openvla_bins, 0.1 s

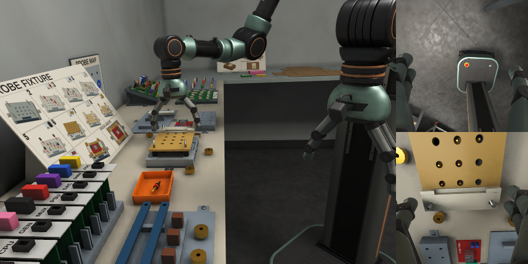R -70 -22 863, 6 95 31, -99 3 11, 123, tips 0 -72 145, 12 68 147, -12 68 146. L 260 61 474, 5 94 35, -61 -25 75, 126, tips 0 75 145, 12 -74 147, -12 -74 147. Base. Camera 348, -5 -94 -35

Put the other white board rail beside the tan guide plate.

125 117 133 128 128 128 249 128 129 128 128 128 128 128 128 128 128 128 128 128 128 128 255 128 128 128 128 128 128 128 128 128 128 128 128
